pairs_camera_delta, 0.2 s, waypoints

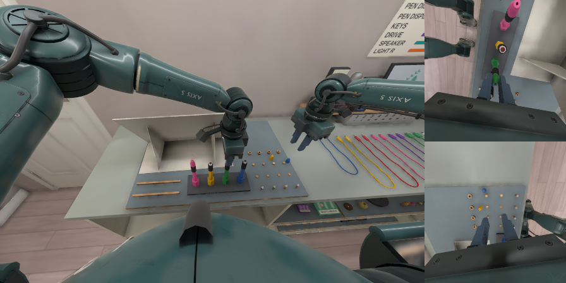R 310 9 513, 0 70 71, 28 68 -67, 28. L 54 61 476, 0 70 71, -7 -71 70, 15. Base. Head -4 46. Camera 556, 0 -70 -71

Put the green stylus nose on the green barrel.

L: position x=+0 y=+2 z=+2 grip=-15 | base forward=+0 left=+0 turn_left=+0.0 | head pan=+0.1 tilt=+0.0
